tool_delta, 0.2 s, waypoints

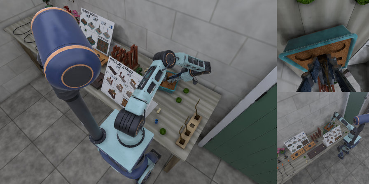R 244 950 773, -63 73 28, -41 0 -91, 25. Base. Camera 1026, -1 82 57, 100 1 0

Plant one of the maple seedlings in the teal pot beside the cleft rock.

R500500500501500499518
